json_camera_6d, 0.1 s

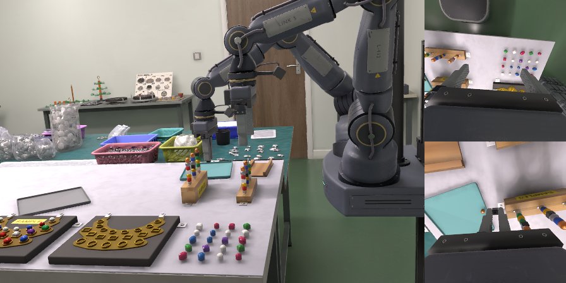R -13 48 1473, 8 98 21, -29 22 -93, 12. L 82 -15 1090, 8 97 21, -20 22 -95, 110. Base. Camera 1297, -8 -97 -21
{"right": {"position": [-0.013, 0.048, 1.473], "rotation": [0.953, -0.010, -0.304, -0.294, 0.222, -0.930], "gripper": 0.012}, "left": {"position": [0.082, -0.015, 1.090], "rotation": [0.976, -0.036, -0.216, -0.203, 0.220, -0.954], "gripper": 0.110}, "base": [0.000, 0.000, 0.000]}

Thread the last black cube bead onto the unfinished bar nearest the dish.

{"right": {"position": [0.031, 0.039, 1.442], "rotation": [0.969, -0.025, -0.247, -0.236, 0.222, -0.946], "gripper": 0.000}, "left": {"position": [0.082, -0.015, 1.090], "rotation": [0.976, -0.034, -0.216, -0.204, 0.219, -0.954], "gripper": 0.110}, "base": [0.000, 0.000, 0.000]}
